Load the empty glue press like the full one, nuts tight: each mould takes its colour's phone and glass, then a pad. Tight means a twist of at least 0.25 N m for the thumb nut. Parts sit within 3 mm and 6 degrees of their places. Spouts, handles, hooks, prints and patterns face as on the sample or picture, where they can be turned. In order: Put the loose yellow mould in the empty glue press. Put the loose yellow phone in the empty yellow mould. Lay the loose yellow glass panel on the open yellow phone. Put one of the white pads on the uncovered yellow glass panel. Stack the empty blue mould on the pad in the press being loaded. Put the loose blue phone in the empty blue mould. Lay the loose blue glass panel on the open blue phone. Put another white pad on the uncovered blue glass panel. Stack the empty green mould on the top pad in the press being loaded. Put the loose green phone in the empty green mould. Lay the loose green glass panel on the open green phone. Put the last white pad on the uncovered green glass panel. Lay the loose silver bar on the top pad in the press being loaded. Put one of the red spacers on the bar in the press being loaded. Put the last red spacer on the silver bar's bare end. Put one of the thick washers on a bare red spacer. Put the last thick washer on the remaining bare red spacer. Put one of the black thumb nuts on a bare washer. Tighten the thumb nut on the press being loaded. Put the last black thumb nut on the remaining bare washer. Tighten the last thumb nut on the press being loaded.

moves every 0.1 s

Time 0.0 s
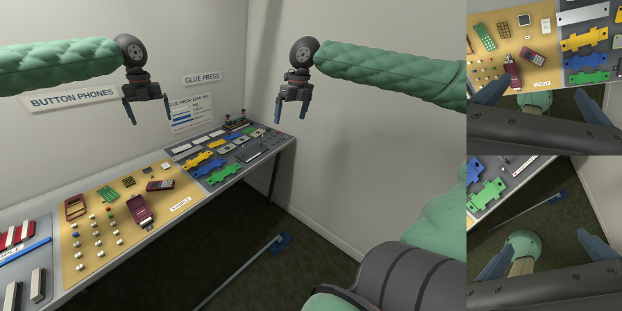C536 R553565395500600500593500537110e660531331 L422564391500600500593500537110e340524295

R499498498 L499499498
R497499499500497500500 L496499496
R493502501500492500500 L492499492
R485506503500483500500 L483498485
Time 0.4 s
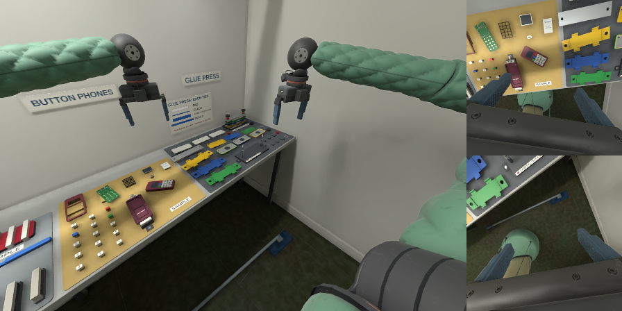C536 R551566396500600500590500544110e659530332 L420564389500600500593500538110e339524294

R477509506500472500500 L474498476
R470512508500463500500e477484523 L465499469e476506471
R466515509501458500500e473483526 L461499465e474506465
R464516510501456500500e471485528 L459498463e474507461
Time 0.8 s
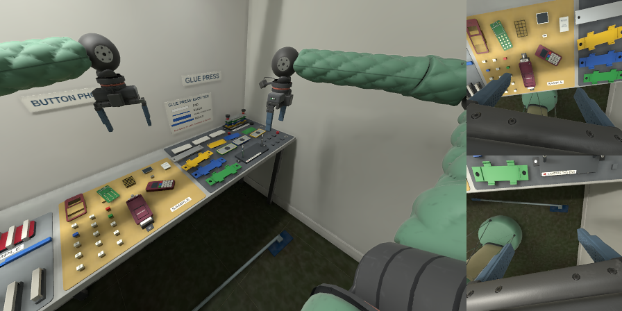C536 R539573400500600500554500584110e652525339 L406564377500600500593500538110e329526281

R464517511500455500500e469489529 L459498462e475510461
R464517512500454500500e467491530 L459498462e476510460
R465517511500455500500e467493529 L460499463e479510460
R465516510500455501500e466495528 L460499463e480510459
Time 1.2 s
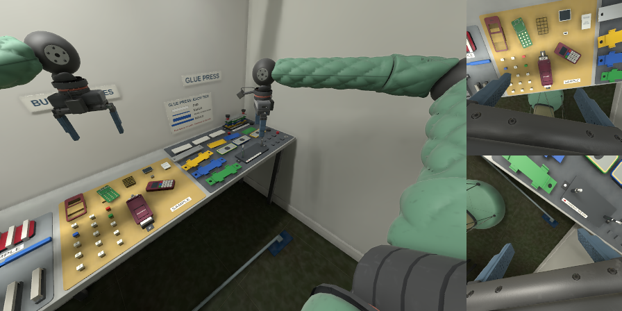C536 R524580405501600499492501600110e640521350 L389564362500600500593500537110e318529262

R464516510500455501500e466498528 L460499463e482511459
R465515510501457500500e465499527 L460498464e483511459
R468515509501460500500e466501525 L463499467e486511463
R475511507500468500500e473502520 L472499474e491509472
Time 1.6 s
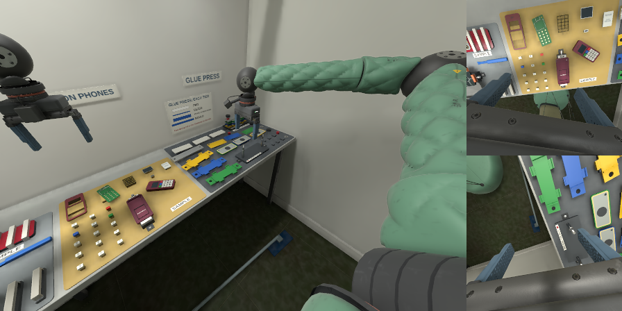C536 R511587410501600500437501578110e628520360 L373564348500600500593500537110e311533243

R484507505500479501500e480502514 L482498482
R493503502500489501500 L491498491
hold
hold
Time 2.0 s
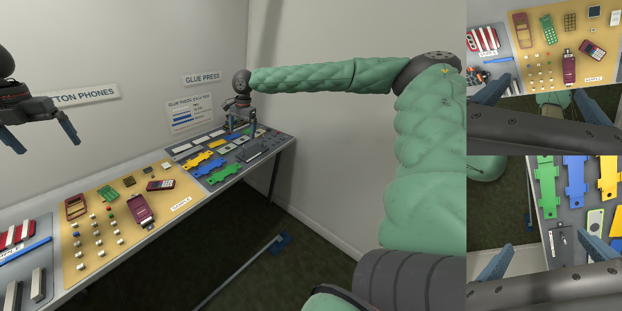C536 R508588411500600500426500568110e624521363 L370564345500600500593500537110e309534237

hold
hold
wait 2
R501497498 L501497498
hold
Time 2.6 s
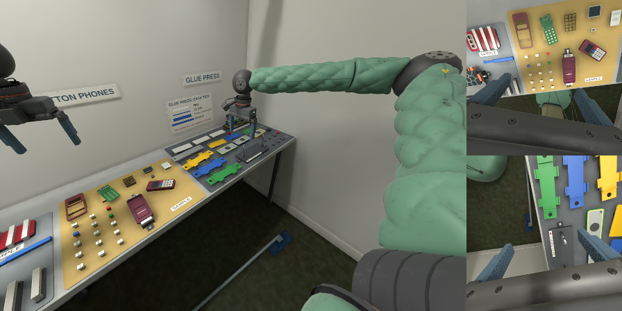C536 R508588411500600500427500568110e625521363 L370564345500600500593500538110e309534237

hold
hold
hold
B501499500
B505495501
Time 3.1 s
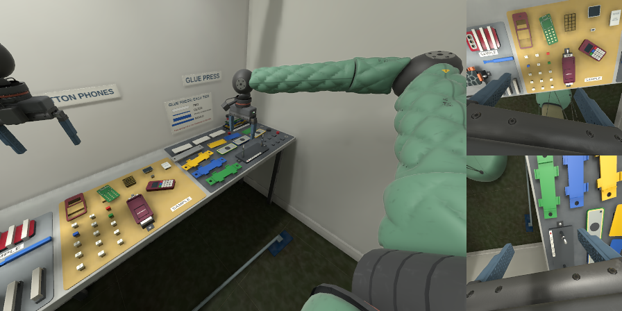C536 R508588411500600500427500568110e625521363 L370563345500600500593500538110e309534237

B511489503
B517483505
R502501502500500500500 B523477506
B527473506
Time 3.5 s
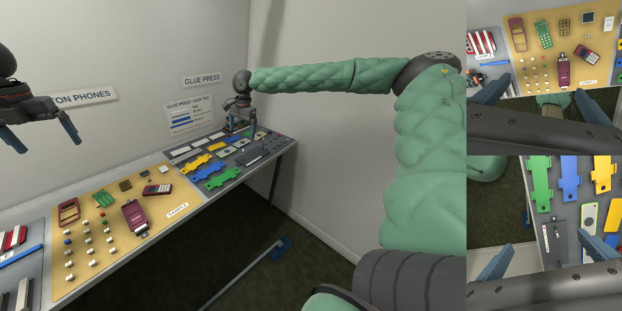C536 R508588412500600500427500568110e624521361 L370564346500600500593500537110e309534237

B530470507
B533467508
B535465509
B534465509
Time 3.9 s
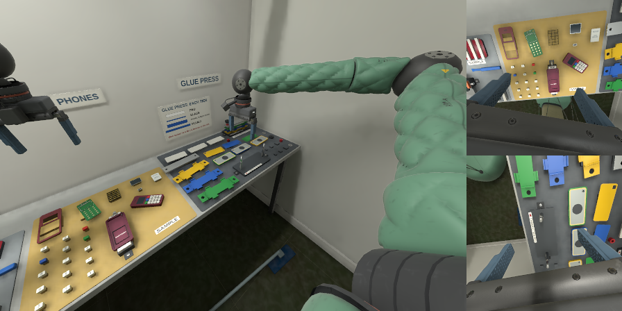C536 R508588411500600500427500568110e624520360 L370564345500600500593500538110e308534236

B533466508
R501498498 B532469507
L500498497 B530471507
B525475506
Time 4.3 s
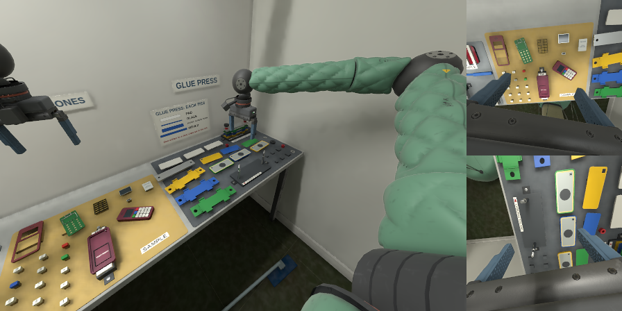C536 R508588411500600500427500568110e624520360 L370563345500600500593500538110e308534235

B520479505
B514485503
B509491502
hold
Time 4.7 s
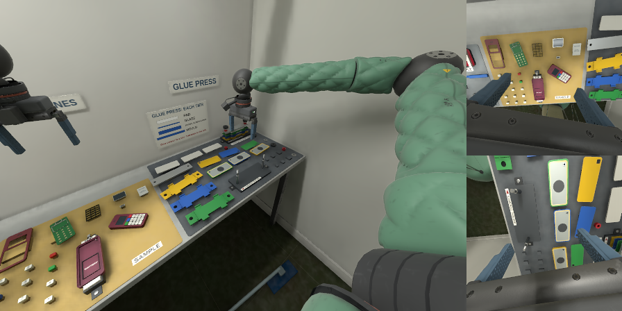C536 R508588410500600500427500568110e624520361 L370563344500600500593500538110e309534235

hold
hold
hold
hold
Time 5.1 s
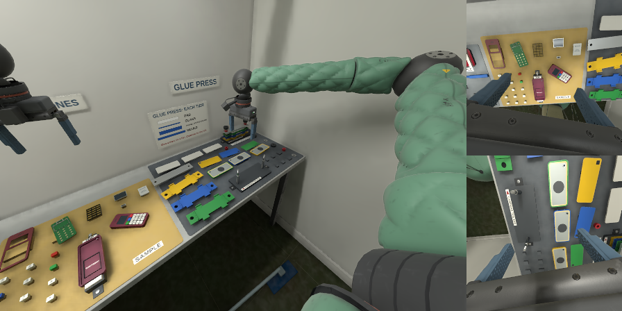C536 R508588411500600500427500568110e625520363 L370563345500600500593500537110e310534237

hold
hold
hold
R495501496
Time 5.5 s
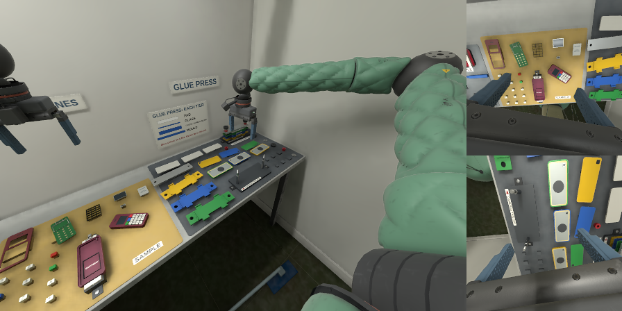C536 R508588411500600500427500568110e625520363 L370564345500600500593500538110e309534237

R488506494
R477513489
R468518485500500500460e469499518
R460522481500500500460e462498521
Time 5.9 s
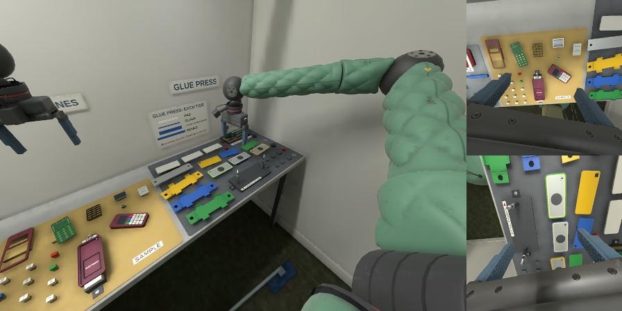C536 R497594406500600500427500568102e618520367 L370564345500600500593500537110e309534237

R456524480500500500460e457499522
R455525479500500500470e453503523
R456524479e454504521
R456525479e452507521
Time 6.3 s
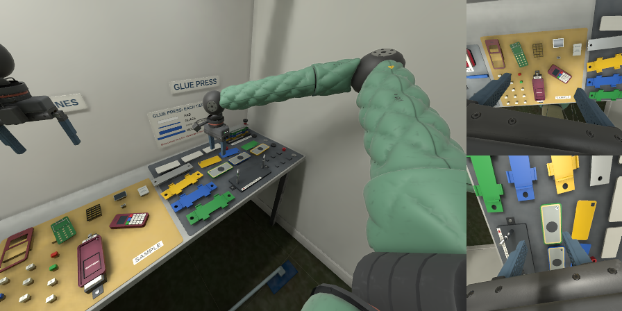C536 R478605398501600500427501568061e602520375 L370564345500600500593500538110e310534237

R455525479e449508520
R455525479e449508518
R455525479e448509516
R456525480e448513515
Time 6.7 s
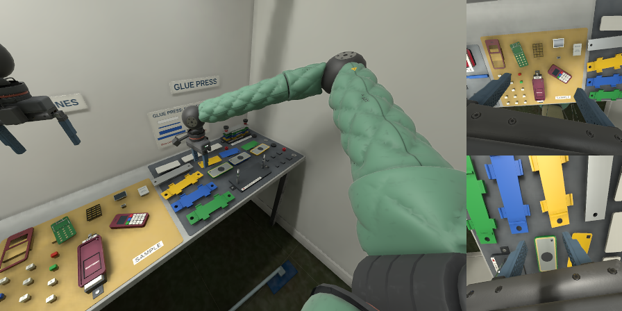C536 R459616390501600500427501568061e582521382 L370564345500600500593500538110e310534237

R456525480e447514513
R460523481e450513510
R464521482500499501500e454514508
R475514488
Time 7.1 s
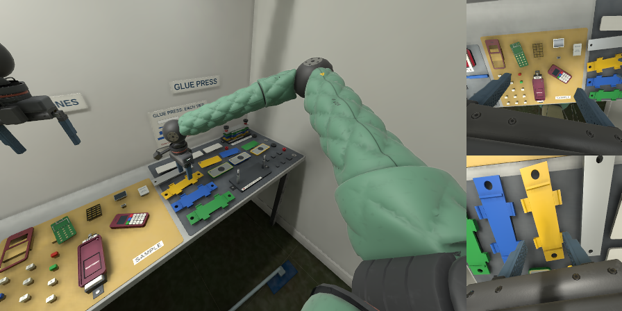C536 R443626382501600500426501567061e563525386 L370564345500600500593500538110e310534237

R485508493
R494503496
hold
hold
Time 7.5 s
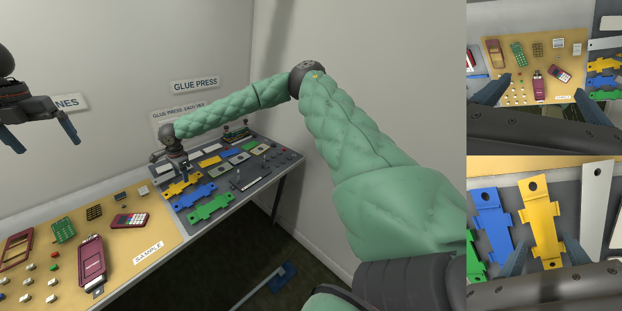C536 R440628381500600500426500567061e558527386 L370564345500600500593500537110e310534237

hold
hold
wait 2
R502499500
hold
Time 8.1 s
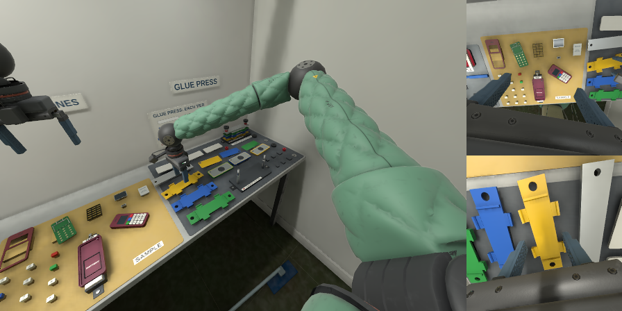C536 R440628381500600500426500567061e558527386 L370564345500600500593500538110e310534237

hold
hold
R501504500
R501511500
R501516500
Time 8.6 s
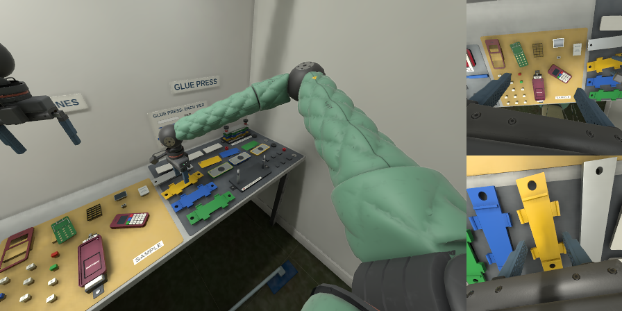C536 R440630382500600500426500567061e558528387 L370564345500600500593500538110e310534237

R501517500
R502514500501500500500e491509502
R502510499
R501506499
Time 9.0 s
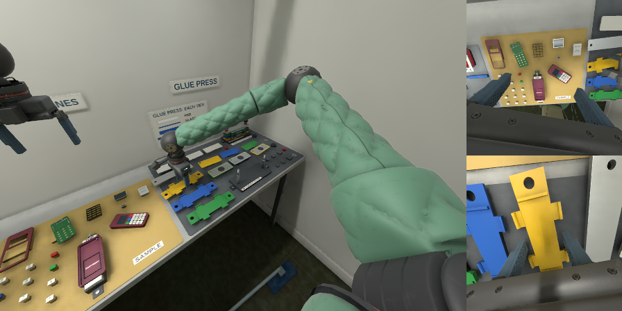C536 R440637382500600500426500567061e556531387 L370564345500600500593500537110e310534237

R501504499
R501502500
hold
hold
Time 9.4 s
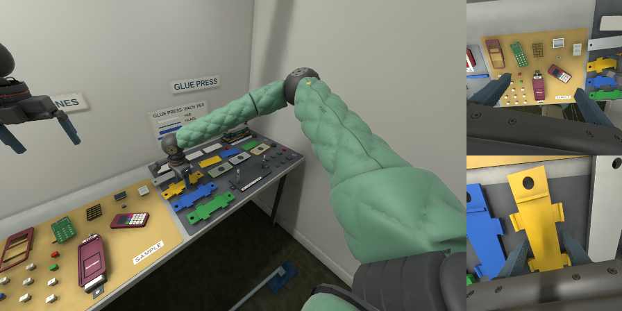C536 R440638382500600500426500567061e556532388 L370563345500600500593500538110e310534237

R501499500500500500477
hold
hold
hold
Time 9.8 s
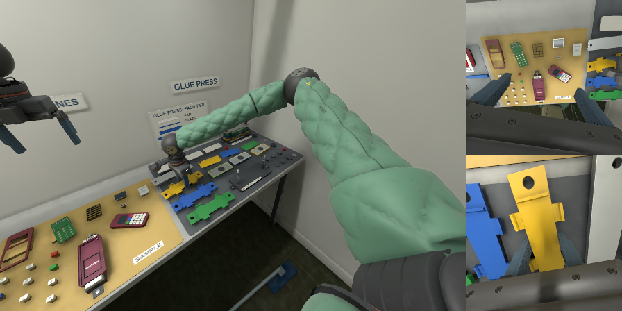C536 R440639382500600500426500567046e556532388 L370563345500600500593500538110e310534237

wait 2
R502491499
R503482499
R512472501500501501500
R523468503e524487496
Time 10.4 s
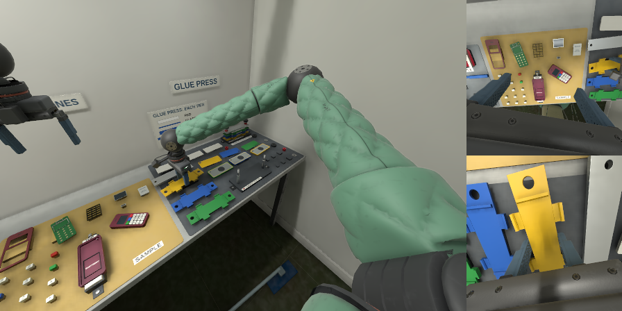C536 R442633382500600500426500568046e560529387 L370564345500600500593500538110e311534237

R537471506500502500500e535489495
R546478508500502500500e542494494
R551483509499503500500e547497492
R552484509499503500500e548498490
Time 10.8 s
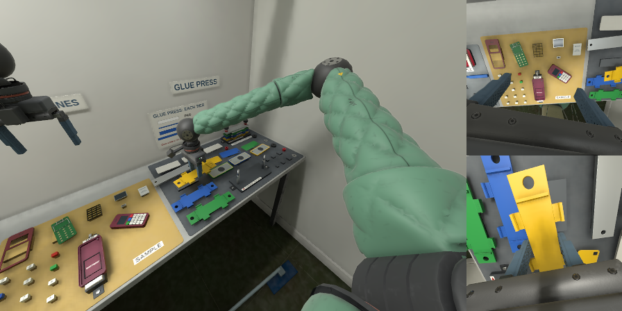C536 R459623385499600500428499570046e578524383 L370564345500600500593500537110e310534237

R551484509500503499500e547498488
R551484509e545501487
R552484509500502500500e548501484
R552485509500503500500
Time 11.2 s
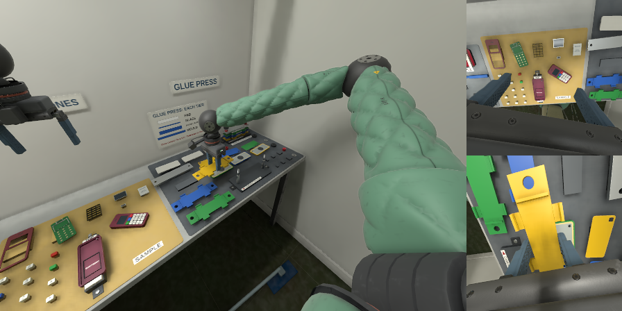C536 R479617389500600500431500572046e600523377 L370564345500600500593500538110e310534237

R554487510500503500500
R553490509500503499500e546507480
R553493510e543508479
R552495510500503499500e540511479
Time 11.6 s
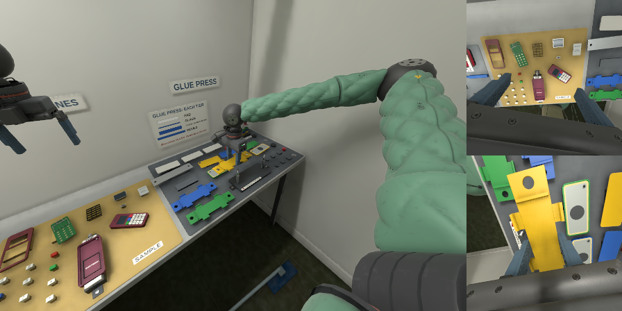C536 R501613393500600500434500575046e621525367 L370563345500600500593500537110e309534237

R547498508e537513480
R542499507500502500500e532512481
R531500505
R519501503500501500500 L500499499
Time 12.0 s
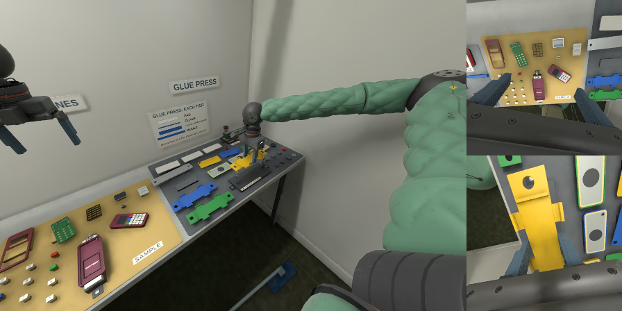C536 R518613396499600500436500577046e636531357 L370563345500600500593500537110e309534237

R509501501
hold
hold
hold
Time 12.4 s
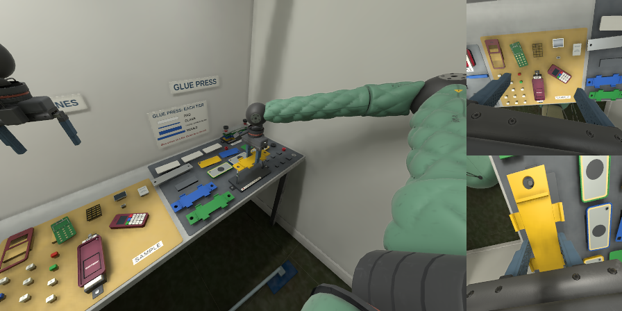C536 R521614397500600500436500577046e638532356 L370564345500600500593500537110e309534237

hold
hold
R499498498
hold
hold
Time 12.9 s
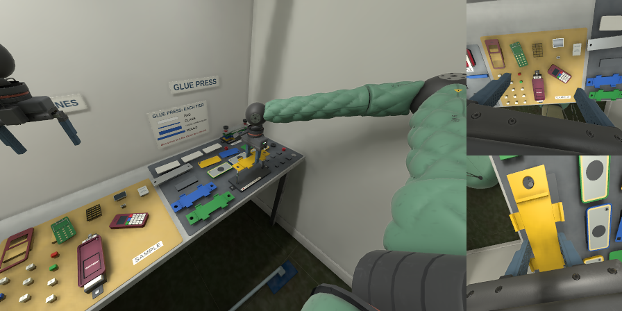C536 R520614397500600500436500577046e638532356 L370564345500600500593500538110e309534237

R500498499
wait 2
R500505499
R500513500
R500522500
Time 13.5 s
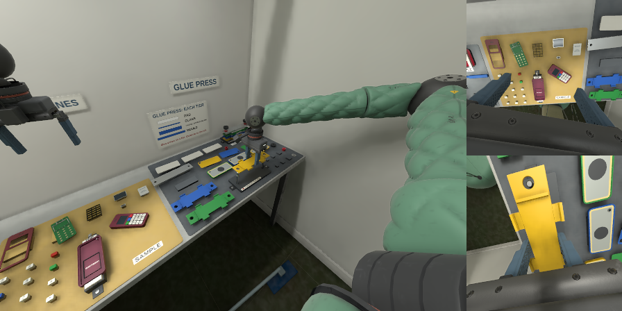C536 R520617397500600500436500577046e637533357 L370564345500600500593500538110e309534237

R500527500e491506509
R500532499e491511510
R500530499e493522510
R501526498e495521508
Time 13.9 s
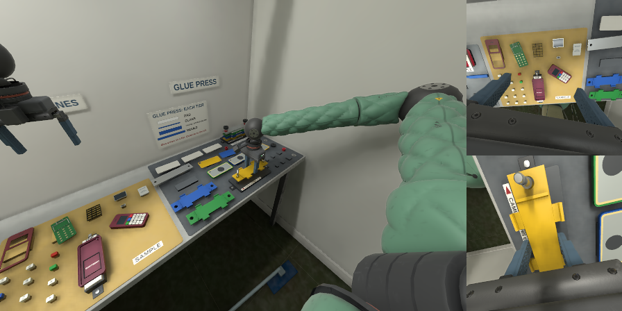C536 R520631397500600500436500577046e636538359 L370564345500600500593500538110e309534237

R501520499e494514507
R500513499
R500509498
R500506499
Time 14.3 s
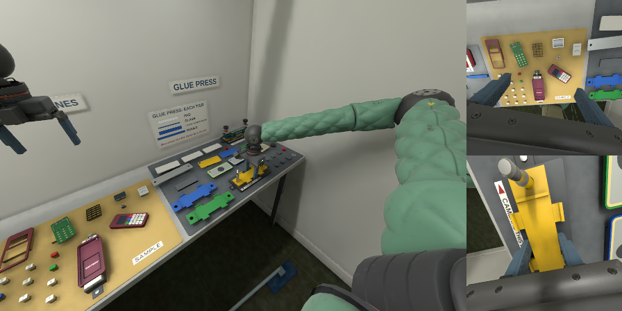C536 R520637397500600500436500577046e635542360 L370564345500600500593500538110e309534237

R500503499
R500502499
R500501499500500500513
hold
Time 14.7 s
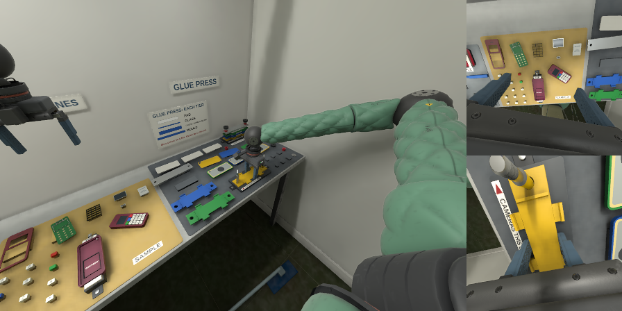C536 R520638397500600500436500577046e635543361 L370564345500600500593500538110e309534237

hold
hold
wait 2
R500490499
R501481500
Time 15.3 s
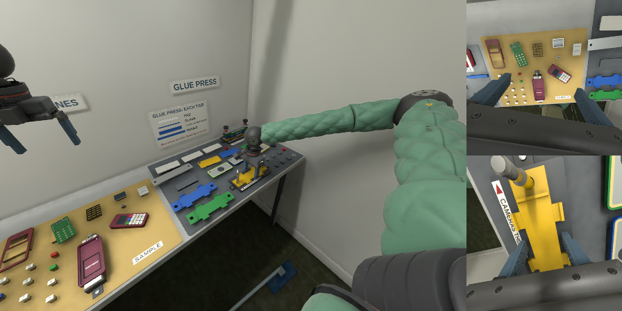C536 R520637397500600500436500577059e635542361 L370564345500600500593500538110e309534237

R502468503
R503458509500499500516e499487498
R507454519e498484498
R510457529500499499500
